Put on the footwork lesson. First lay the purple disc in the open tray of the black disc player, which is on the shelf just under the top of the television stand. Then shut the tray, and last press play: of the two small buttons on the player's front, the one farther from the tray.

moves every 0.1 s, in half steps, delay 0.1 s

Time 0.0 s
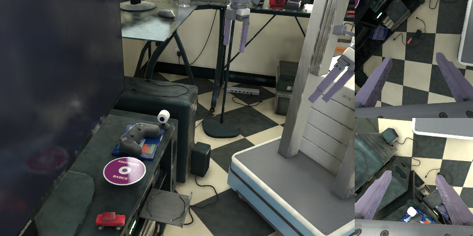C532 R556602540500600500551500414080e512479538 L595599435457590505571530563080e598485392

hold
R497498495498502501500
R492496486494504501460
R481490467488510503460
R469486446477518504464
R453478423469526506500
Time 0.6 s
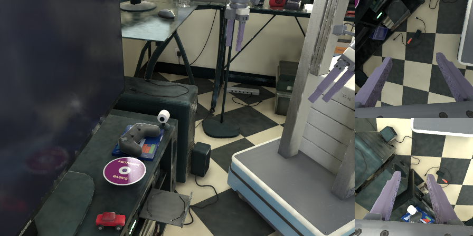C532 R555601538499600497549498413040e512478538 L595599435457590505571530563080e598485392

R440472401458534508500
R427466383450540510500
R421462372446542510500
R417458368444544511500
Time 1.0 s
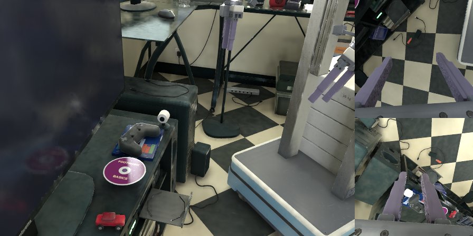C532 R546597524493597479534482408026e513472534 L595599435457590505571531563080e598485392

R416456366443546512500
R416456366443546512500
R414454367440546512500
R415454369440546512500
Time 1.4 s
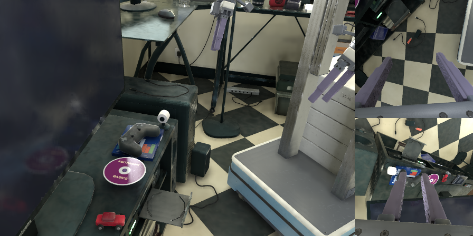C532 R534592506480588457516460410026e515470526 L595599435457590505571531563080e598485392

R413452370441546513500
R414452372443546512500
R413452373443546512500
R412452375443546512500
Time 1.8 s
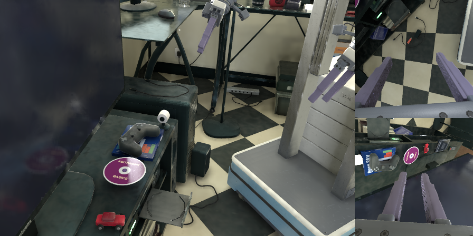C532 R519584482459567438496431428026e519473511 L595599435457590505571531563080e598485392

R410452376444548514500
R415450381444546514500
R419450383444546514500
R426456395449542511500
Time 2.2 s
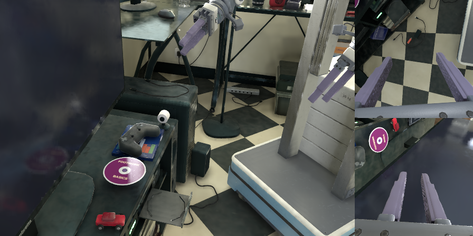C532 R504576462439543434486412455026e528478493 L595599435457590505571531563080e598485392

R435462411455536510500
R449470432466530508500
R463478452476522507500
R479486471486514504500
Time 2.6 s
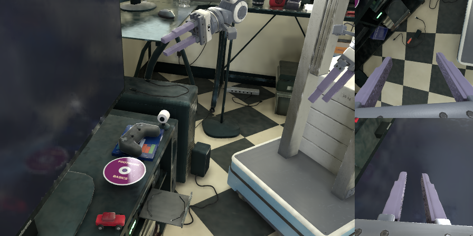C532 R493570447424523439485403483026e538482482 L595599435457590505571530563080e598485392

hold
hold
hold
hold
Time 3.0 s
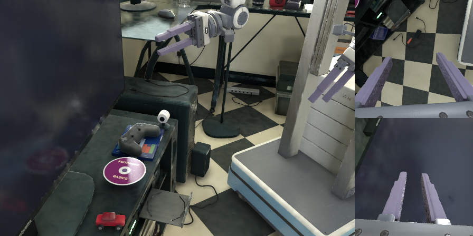C532 R491568443420518443485402490026e541483479 L595599435457590505571530563080e598485392

R500500500
R500504500 L500504500
R500512500e500514500 L500512500e500512500
R500522500e500524500 L500522500e500522500
R500532500e500534500 L500532500e500532500
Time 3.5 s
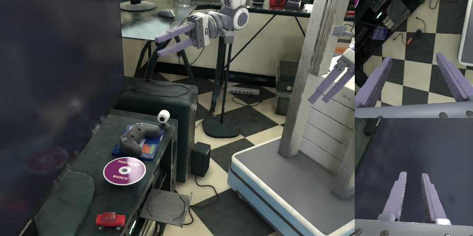C532 R491569443420518443486402490026e541484479 L595600435457590505571531563080e598485392

R500540500e500542500 L500540500e500540500
R500550500e500552500 L500550500e500552500
R500558500e500560500 L500558500e500560500
R500558500e500560500 L500558500e500560500
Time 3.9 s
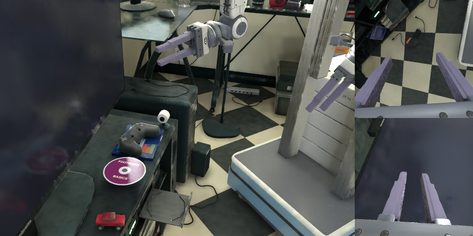C532 R491576443420518443486402490026e541490479 L594607435457590505571531563080e598492392

R500554500e500558500 L501554502e500556500
R500556500e500556500 L500554500e498554501
R500554500e500556500 L500554500e500554500
R500552500e500554500 L500552500e500552500
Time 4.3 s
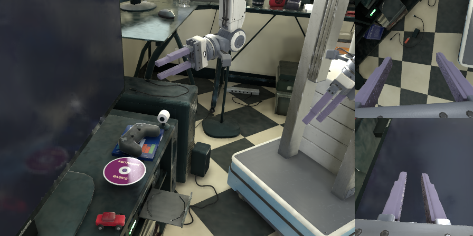C532 R491584443420518443486402490026e541499479 L595615435457590505571531563080e598501392

R500552500e500554500 L500552500e500552500
R500554500e500556500 L500554500e500554500
R500554500e500556500 L500554500e500554500
R500552500e500554500 L500552500e500552500
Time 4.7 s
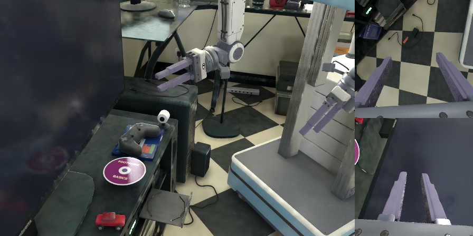C532 R490594443420518443486402490026e541508479 L595625435457590505571530563080e598510392

R500550500e500552500 L500552500e500552500
R500552500e500552500 L500552500e500552500
R500552500e500554500 L500552500e500552500
R500552500e500554500 L500552500e500552500
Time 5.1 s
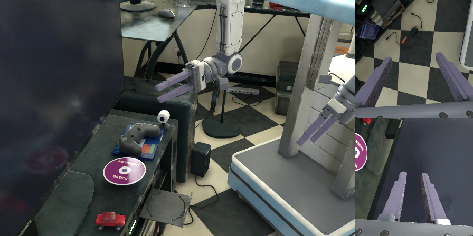C532 R490603443420518443486402490026e541517479 L595633435457590505571531563080e598518392

R500552500e500554500 L500552500e500552500
R500552500e500554500 L500552500e500552500
R500552500e500554500 L500552500e500552500
R500550500e500552500 L500550500e500550500
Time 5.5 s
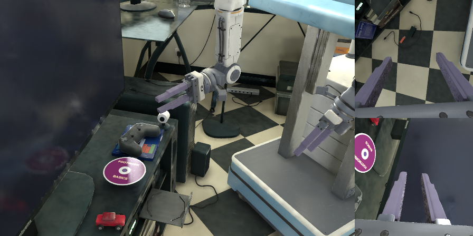C532 R490611443420518443486402490026e541525479 L594642435457590505571531563080e598527392

R501550502e500552500 L500550500e500550500
R501550502e500552500 L500550500e500550500
R500550500e500552500 L500550500e500550500
R500550500e500552500 L500550500e500550500
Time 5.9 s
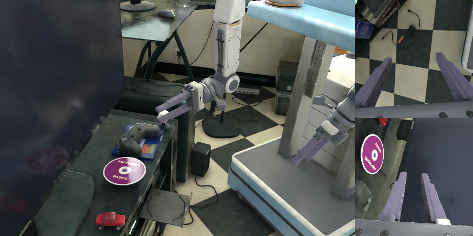C532 R491619443420518443486402490026e541533479 L594650435457590505571531563080e598535392

R500552500e500552500 L500552500e500552500
R500552500e500554500 L500552500e502552499
R500554500e500556500 L500554500e500554500
R500552500e500554500 L500552500e500552500
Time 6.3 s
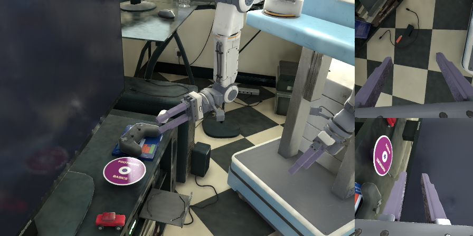C532 R491628443420518443486402490026e541542479 L594658435457590505571531563080e598543392

R500550500e500552500 L500550500e500550500
R500550500e500552500 L500550500e500550500
R500552500e500554500 L500552500e500552500
R500554500e500556500 L500554500e500554500
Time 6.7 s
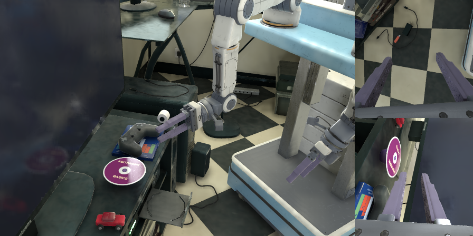C532 R491636443420518443486402490026e541550479 L594666435457590505571531563080e598551392

R500554500e500556500 L500554500e500554500
R500550500e500552500 L500550500e500550500
R500542500e500544500 L500542500e501544502
R500532500e500534500 L500534500e499534503
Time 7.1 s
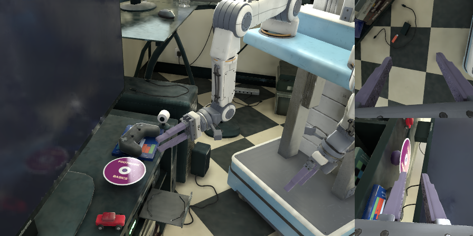C532 R490644443420518443486402490026e541559479 L594674435457590505571531563080e598560392

R500522500 L500524500
R500512500
hold
hold
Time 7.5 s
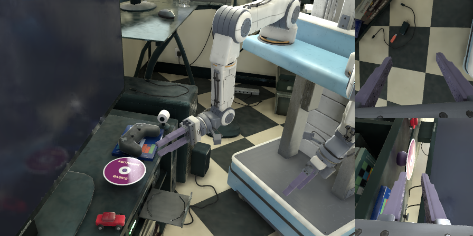C532 R490648443420518443486402490026e541563479 L594678435457590505571530563080e598564392

R494508497498500504500
R486514492493500508500
R475524484490500515500
R466532478486500520500
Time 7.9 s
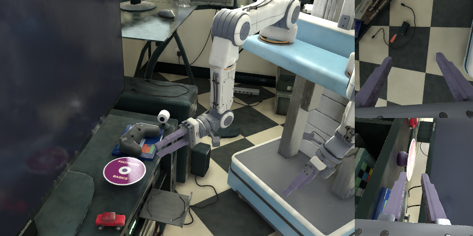C532 R489649442420515442488401492026e541565479 L594679435457590505571531563080e598565392

R460532475486500520500
R456528472487500517500
R459518473491500512500
R462510474
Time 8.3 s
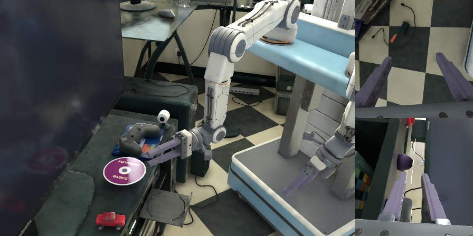C532 R483654438419502442498400499026e540578481 L594679435457590505571531563080e598565392

R469504479
R477500483
hold
hold
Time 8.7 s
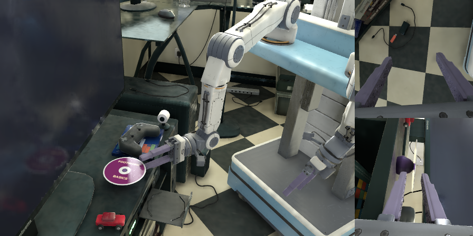C532 R478655435419499442501400501026e539583482 L594679435457590505571531563080e598565392

hold
R500500500500500500474
hold
hold
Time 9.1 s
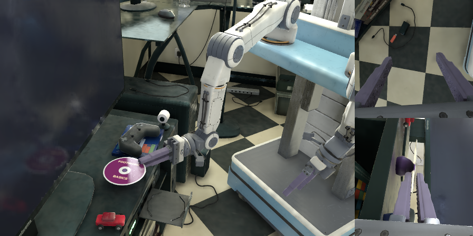C532 R477655435419499442500400500001e539583482 L594679435457590505571530563080e598565392

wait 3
R500496500
R504490500
R519484501
R539480503500498500500
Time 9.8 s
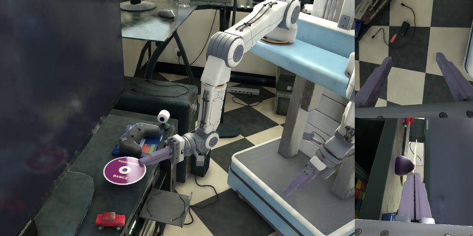C532 R478654435419499442500400500000e539582482 L594679435457590505571530563080e598565392

R567482508502494499500
R595486512502490499500
R618492517501488497500
R633498518501486497500
